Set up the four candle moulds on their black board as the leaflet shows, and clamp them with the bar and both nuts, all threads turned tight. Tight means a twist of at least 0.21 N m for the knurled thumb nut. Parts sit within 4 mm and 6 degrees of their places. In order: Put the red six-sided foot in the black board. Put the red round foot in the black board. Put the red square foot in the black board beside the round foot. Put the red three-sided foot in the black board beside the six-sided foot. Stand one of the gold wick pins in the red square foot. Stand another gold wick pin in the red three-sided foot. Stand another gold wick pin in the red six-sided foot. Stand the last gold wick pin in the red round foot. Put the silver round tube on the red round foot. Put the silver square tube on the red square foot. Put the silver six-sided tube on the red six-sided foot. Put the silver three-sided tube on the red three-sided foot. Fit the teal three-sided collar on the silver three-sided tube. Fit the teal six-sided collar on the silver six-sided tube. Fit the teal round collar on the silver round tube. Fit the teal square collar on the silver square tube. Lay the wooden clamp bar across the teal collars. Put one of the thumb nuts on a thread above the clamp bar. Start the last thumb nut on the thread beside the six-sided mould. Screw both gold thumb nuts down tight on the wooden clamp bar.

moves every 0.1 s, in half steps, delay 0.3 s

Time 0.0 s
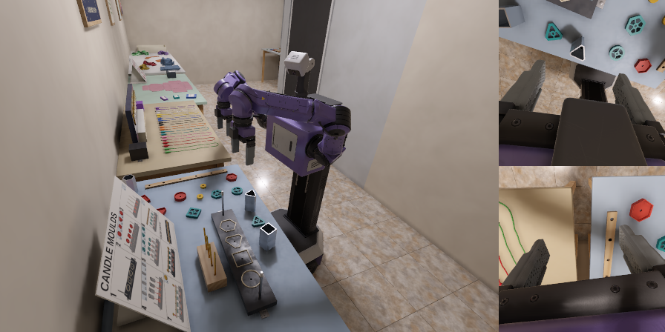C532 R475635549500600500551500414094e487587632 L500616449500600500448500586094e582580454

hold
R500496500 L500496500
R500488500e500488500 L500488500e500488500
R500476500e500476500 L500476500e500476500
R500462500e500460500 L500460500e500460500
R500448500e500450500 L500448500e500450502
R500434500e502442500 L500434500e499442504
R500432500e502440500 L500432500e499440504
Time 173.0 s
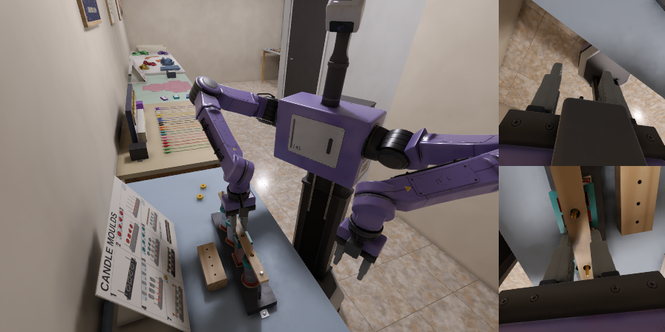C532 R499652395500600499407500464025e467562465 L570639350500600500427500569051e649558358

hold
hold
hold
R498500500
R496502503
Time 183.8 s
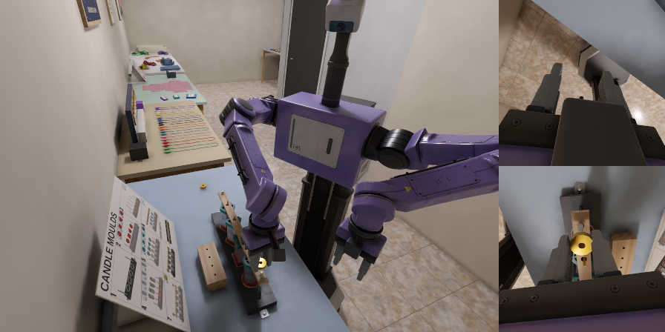C532 R515643354500600500412500453028e496570434 L570639350500600500427500569051e649558358

R503514495
R502514498
R500514498
R500514500
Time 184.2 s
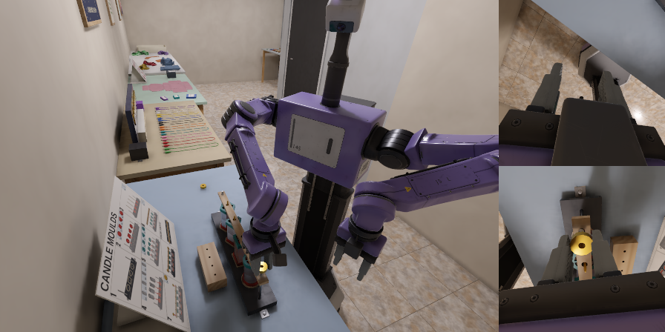C532 R516645353500600500412500453028e498572433 L570639350500600500427500569051e649558358

R500516500
R500516500
R500516500
hold
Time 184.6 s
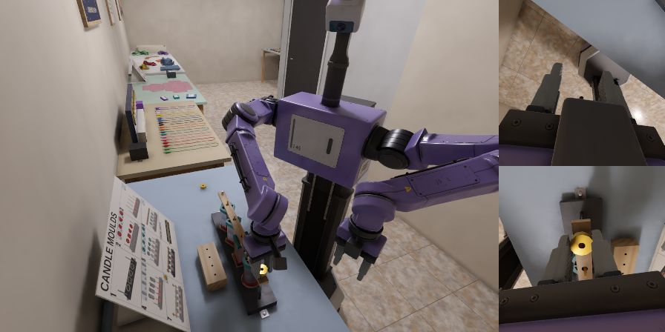C532 R516647352500600500412500453028e498574432 L570639350500600500427500569051e649558358

hold
hold
hold
R500504500500500500510
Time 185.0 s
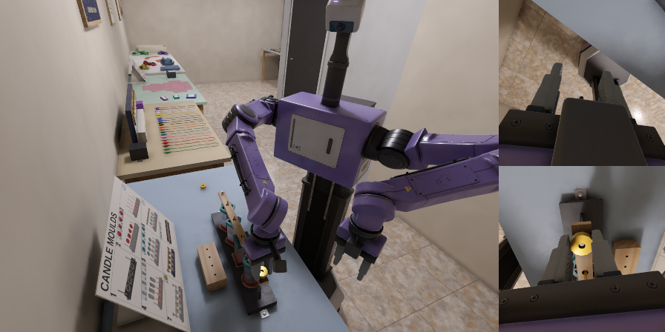C532 R516649352500600500412500453028e498575432 L570639350500600500427500569051e649558358

hold
hold
R500496500
R499480504500498500500
R496464509
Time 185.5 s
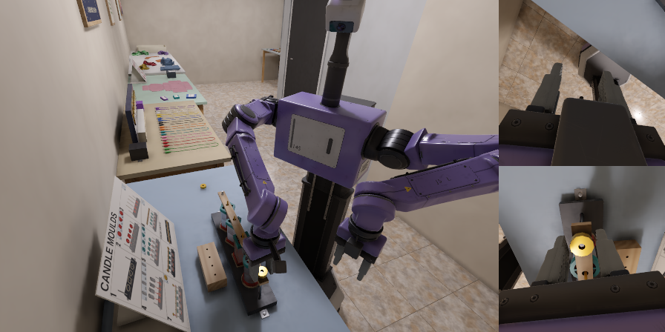C532 R516650352500600500411500453037e498575432 L570639350500600500427500569051e649558358

R488458524500496500500
R480462544500492500503
R465474575500488500500
R453486602500484500500
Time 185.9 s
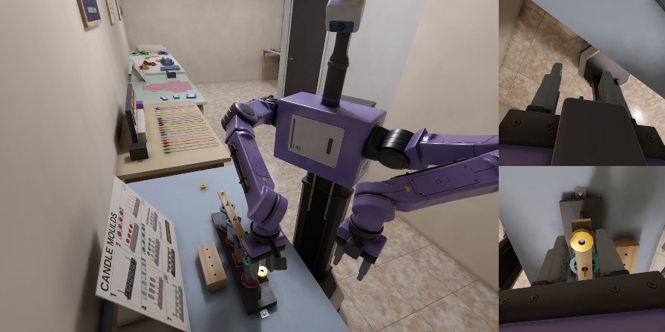C532 R515646353500600500412500453037e498574433 L570639350500600500427500569051e649558358

R445494622500480500500e404444590
R440498633502478500500
R439500637502478500500
R439500637502478500503
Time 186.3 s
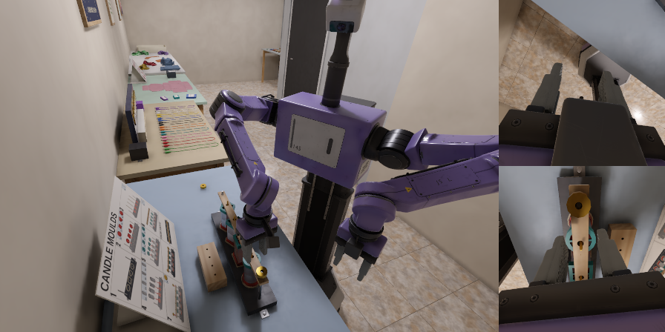C532 R510643364499600499415499447040e488566440 L570639349500600500427500569051e649558358

R439502637502478500500
R439502637502478500504
R440502639502478500500
R437502637502478500500
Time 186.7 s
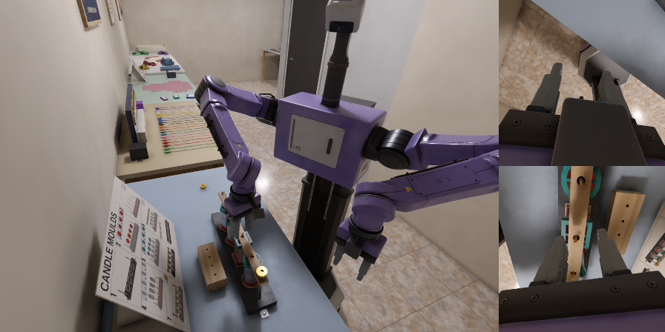C532 R501642385499600499422499438043e474559456 L570639350500600500427500569051e650558358

R437502637502478500500
R437502637502478500503
R439502637504478499500
R439504637504478499500
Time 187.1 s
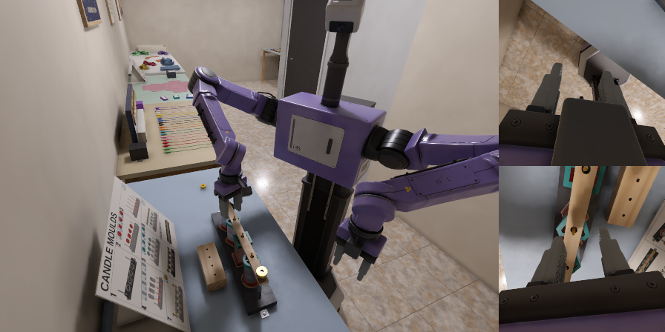C532 R491643406499600499430499429044e464556476 L570639350500600500427500569051e650558358

R439512637502478500500
R441522635502478500500
R442538630502478500500
R445550626502478502500
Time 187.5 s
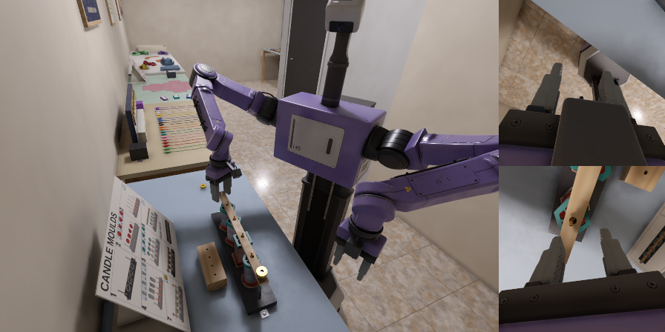C532 R481643427500600499439499421047e460557499 L570639350500600500427500569051e650558358

R453552610502482502500
R460550595502484502500
R469546577502484500503e549686601
R469550577502484500500e575712590
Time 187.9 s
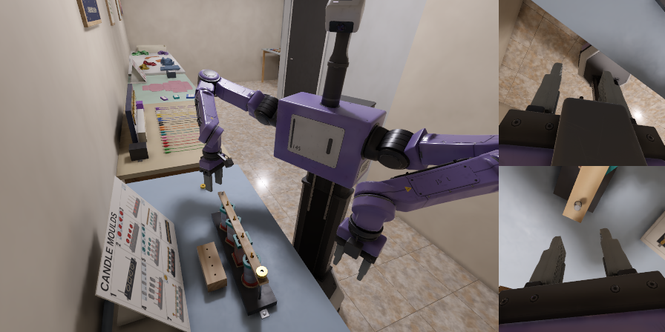C532 R472648447500600499448499415047e461567525 L570639350500600500427500569051e650558358

R462558592502484500500e603686585
R451564612504484499500e621636586
R446570628504484501500
R444570632504484501500
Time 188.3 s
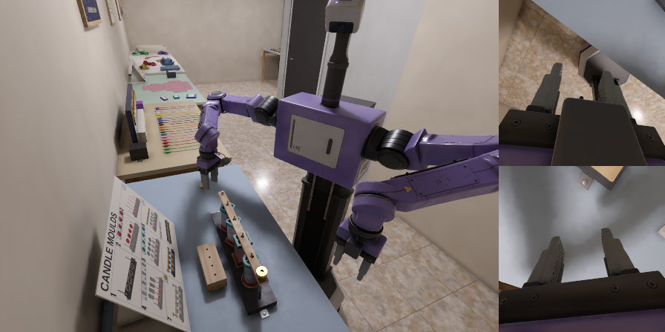C532 R467655459500600498456498410050e469593542 L570639350500600500427500569051e650558358

R444570630504484501500
R451564612504484501500
R463558586504488501500
R475544555504492501500
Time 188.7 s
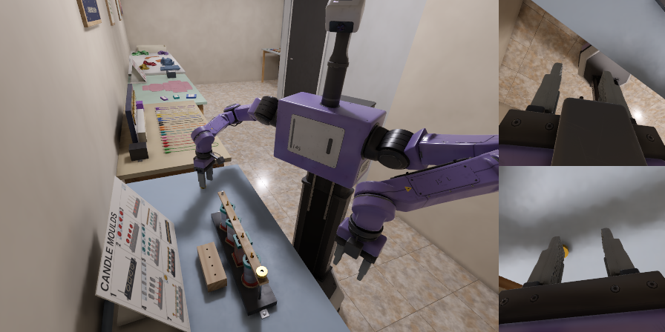C532 R458667479501600498466498406050e492613557 L570639350500600500427500569051e650558358

R487526531
hold
hold
R498502502
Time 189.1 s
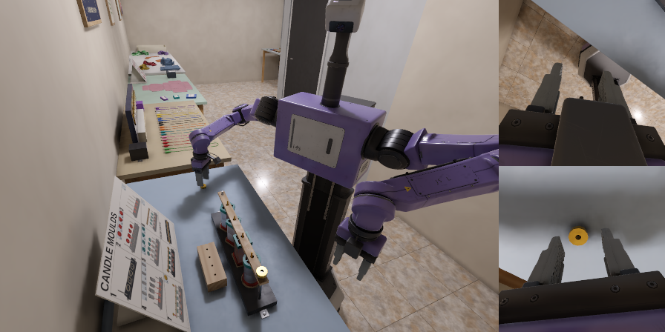C532 R454674490500600499471500404050e499613561 L570639350500600500427500569051e649558358

hold
hold
R500510500e504510497
R500526500
R500538502
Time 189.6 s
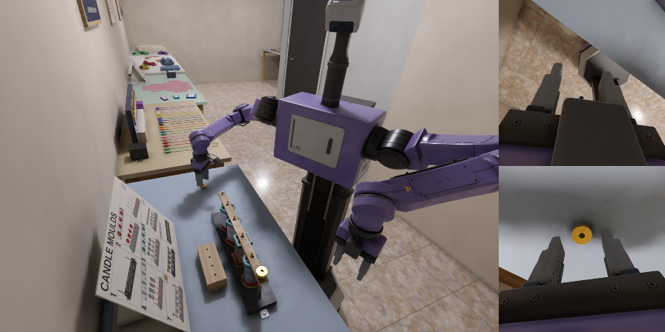C532 R453675491500600500471500404050e499613561 L570639350500600500427500569051e649558358

R500542502
R498534502
R500520500500498502500
hold
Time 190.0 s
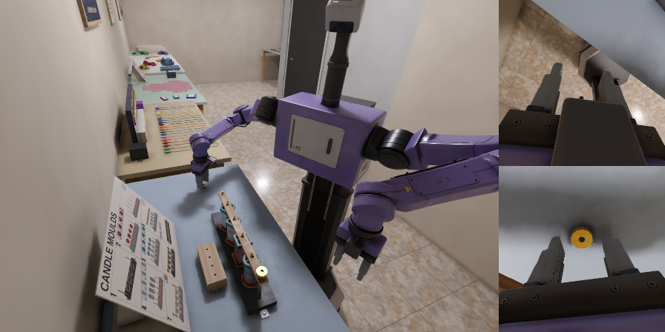C532 R453679491500600500471500404050e499615560 L570639350500600500427500569051e649558358

hold
R500500500500500500500
R500500500500500500460
R500500500500500500460
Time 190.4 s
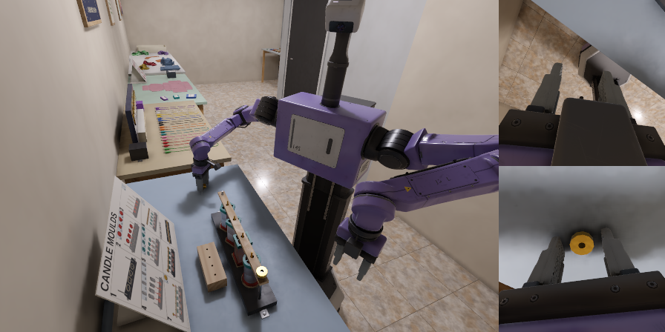C532 R453682491499600500472500404050e499616560 L570639350500600500427500569051e649558358

R500500500500500500464
hold
hold
hold
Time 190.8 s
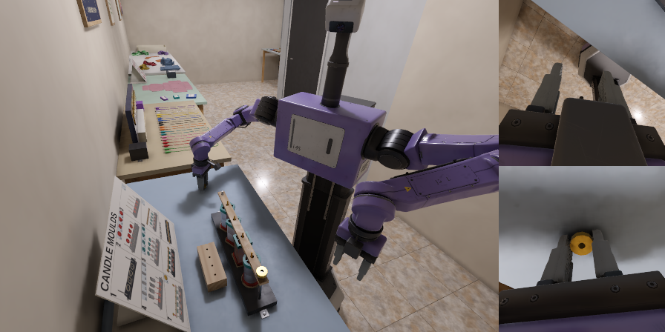C532 R453682491499600500472500404029e499615560 L570639350500600500427500569051e649558358

R500480500 L482500501
R501460496 L458500502
R509438482 L421498504
R516426465 L391498505
R530422440e456486483 L369498507e361466482
R542424417 L357500509e353478486
R553426399 L353500510e354490492
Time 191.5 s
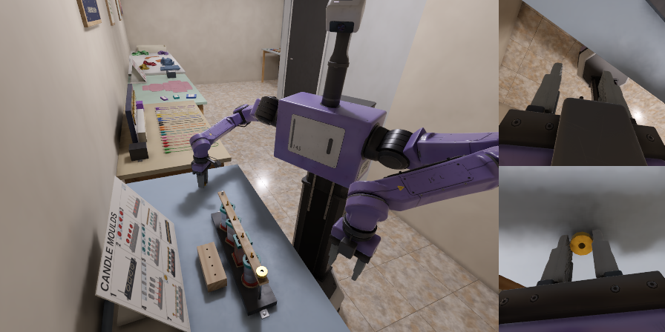C532 R454677490499600500471500404029e499614560 L565639350500600500427500569051e643555357

R558426392500500498500 L352500510e356500499
R559426390 L353500510e361510507
R557426390 L360500511e370516513
R553428399 L384500509e397518514
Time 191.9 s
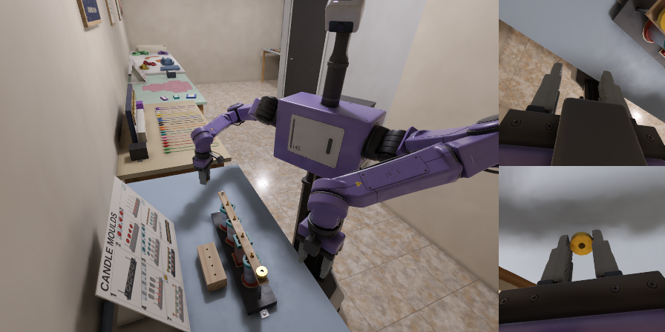C532 R460664477499600501472500404029e486610554 L542639351501600500427501569051e615549355

R549432408e408304405 L412498508
R547436412 L444498504
R556440403
R557448400498502498500
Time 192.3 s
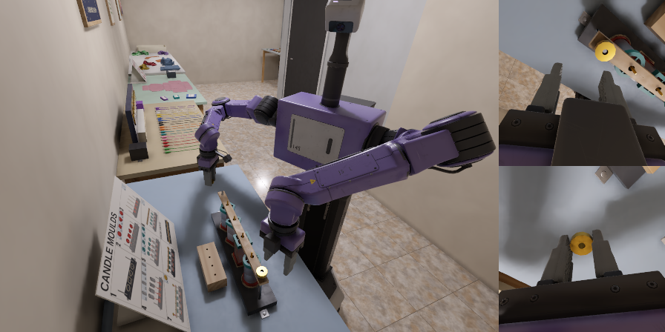C532 R469653460499600501473500404029e468590541 L521639352501600500427500569051e597552357

R551462412
R537478434 L498500498
R522488462
hold
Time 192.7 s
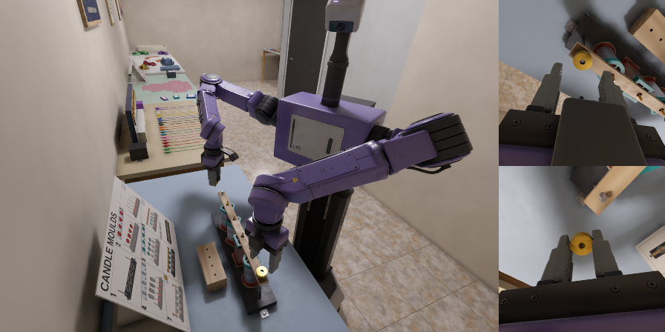C532 R475644448499600501471501404029e462568527 L516639353500600500427500569051e594553358

hold
hold
hold
hold
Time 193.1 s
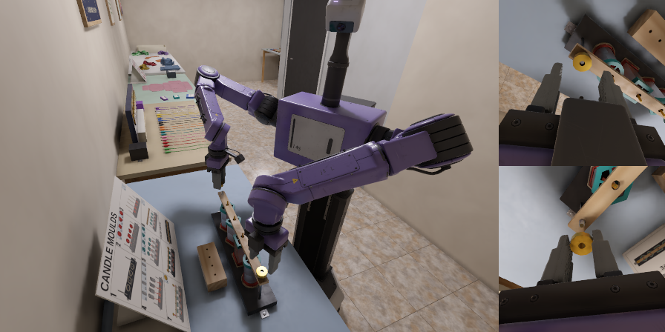C532 R479642440500600500471500404029e461562517 L516639353500600500427500569051e594553358

R502502498
R506506497
R508508497
R509510496
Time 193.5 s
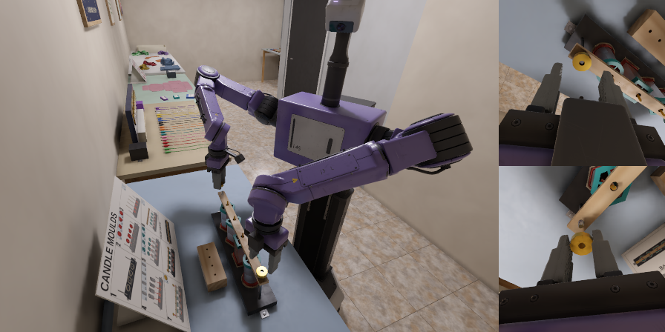C532 R479642439500600500471500404029e461562517 L516639353500600500427500569051e594553358

R509512496500500498500
R511512496
R509512496
R508512497
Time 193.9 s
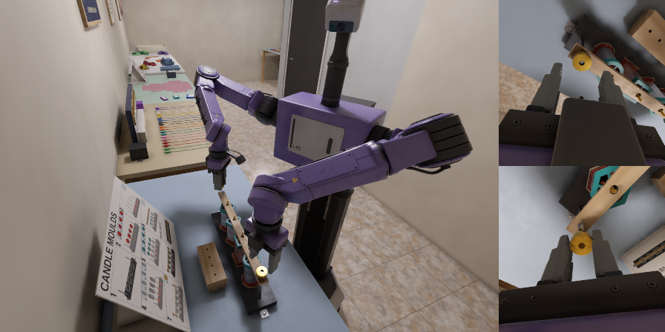C532 R480643439500600500471500404029e460562516 L516639353500600500427500569051e594553358

R506514499
R502514500
R502516500
R500516500
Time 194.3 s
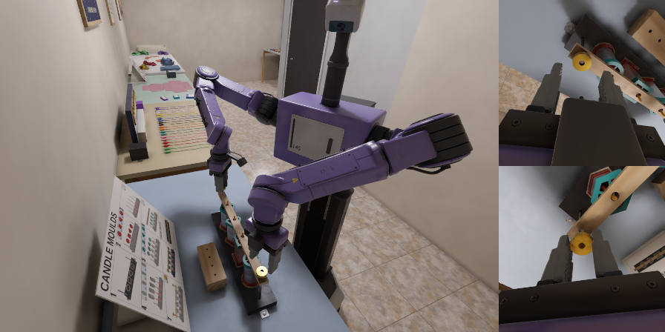C532 R482645438500600500471500404029e460562515 L516639353500600500427500569051e594553358

R500516500
R500518500
R500516498
hold
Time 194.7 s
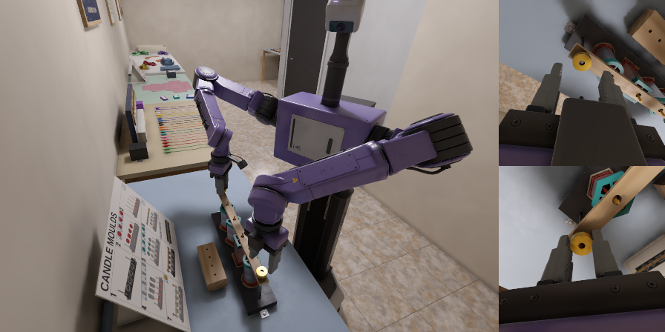C532 R482647438500600500471500404029e460562514 L516639353500600500427500569051e594553358

hold
hold
hold
L500506498500494500497
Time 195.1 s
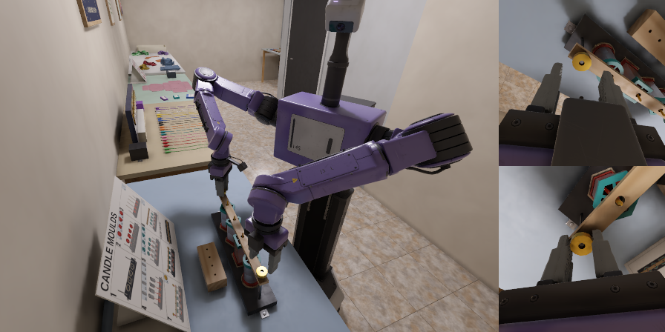C532 R482649438501600500471500404029e459563513 L516639353500600500427500569051e594553358

L500510498500488500500
L499518496500478500500
L497524494500470500500
L497536494500468500500
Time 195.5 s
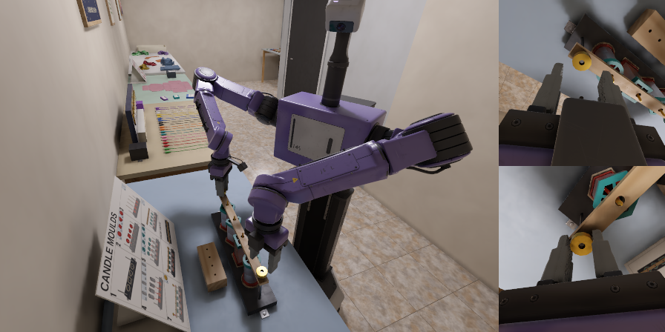C532 R482649438501600500471500404029e459563513 L516639353500600500427500568048e594553358

L497544496500472500492
L499546496500480500500e487518496
L500540498
L500528498
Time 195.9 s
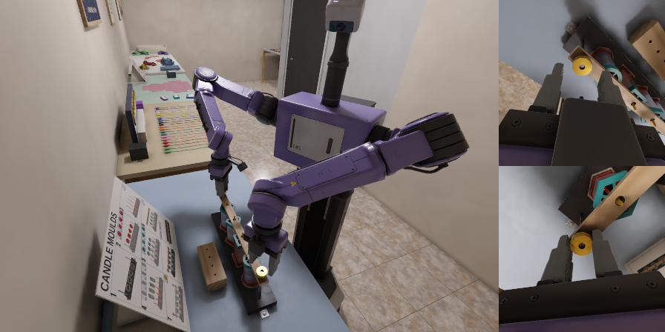C532 R482649438501600500471500404029e459563513 L516642353500600500419500558048e592553358

hold
hold
hold
hold
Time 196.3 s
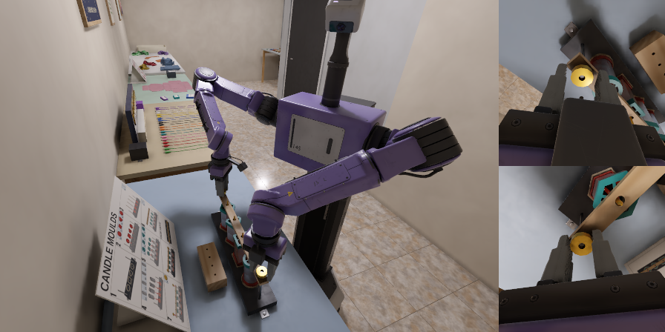C532 R482649438501600500471500404029e459563513 L516648352500600500414500551040e590555358

R500504498498528500500 L500500500500528500460
R500504498498560500500 L500500500500560500500
R500504498500596500500 L502500498500596500500e517528479
R500504498500622500500 L500500498500622500500
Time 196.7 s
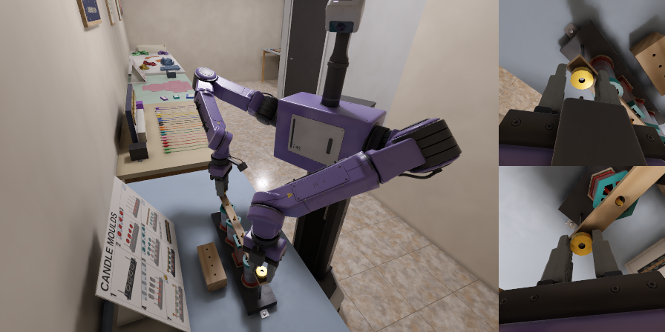C532 R482649438501600500470500404029e459563513 L516649352500600500414500551038e590556358

R500504498500638500500 L500500498500638500500e521544472
R500504498500646500500 L500500498500644500500
R500504498500648500500 L500500498500646500500e520546476
R500504498500650500500 L500500498500648500500
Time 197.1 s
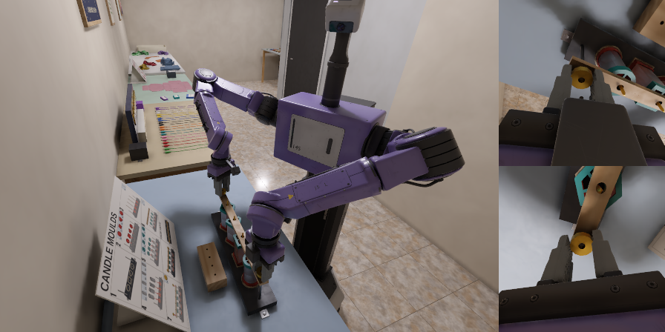C532 R482649438501600500429500430029e459564513 L516649352500600500449500586028e592559355

R500504498500650500500 L500500498500648500500e517544481
R500504498500650500500 L500500498500648500500
R500504498500650500500 L500500498500648500500e513544483
R500504498500650500500 L500500500500648500500
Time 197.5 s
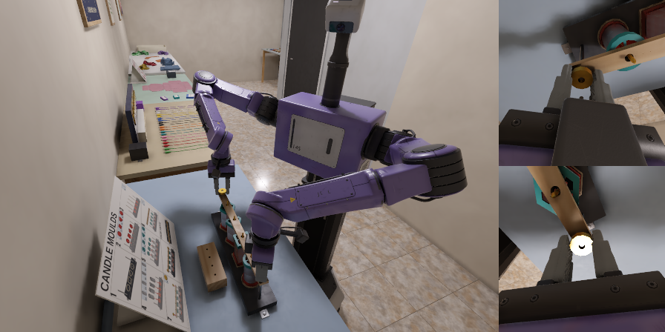C532 R482649438500600500400500501029e458566514 L516649352500600500525500597028e595566352

R500504498500650500500 L500500500500648500500
R500504498500650500500 L500500500500648500500e510538490
R500504498500650498500 L500500500500648500500
R500504498500650498500 L500500500500648500500e511540492
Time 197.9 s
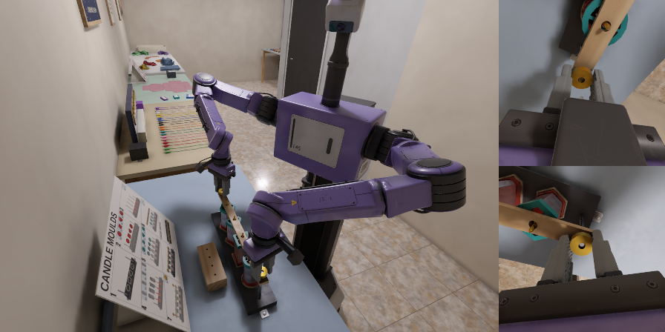C532 R482649438500600500438500579029e458569515 L516649352500600500591500541028e597573349

R500504498500650498500 L502500500500648500500
R500504498500650498500 L502500500500648500500e507542493
R500504498500650500500e496516501 L502500500500648500500
R500504498500648500500 L500500498500646500500
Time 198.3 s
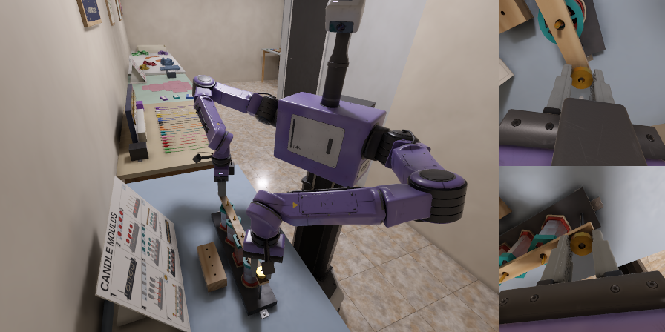C532 R482649438500600500503500600029e457571515 L516649352500600500596500473028e598578348

R500504498500634500500 L500502498500634500500
R500504498500614500500 L500502498500614500500
R500504498500578498500 L500502498500578500500
hold
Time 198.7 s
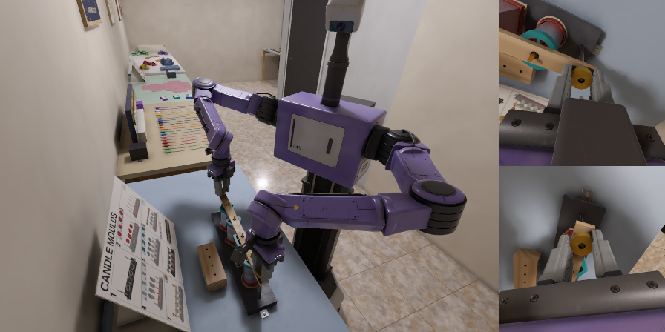C532 R482649438500600500573500568029e457573516 L516649352500600500549500413027e599584347

R500504498500520500500
hold
hold
hold
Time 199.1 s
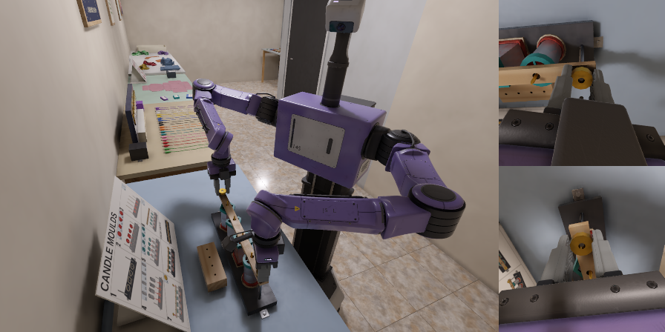C532 R482649439500600500594500534029e457575516 L516649352500600500510500400027e599587346

R500500498500500500500
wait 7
R500500498500496500510 L500500498500496500512
R500502498500472500500 L500500498500474500500
R500504498500442500500 L500500500500446500500
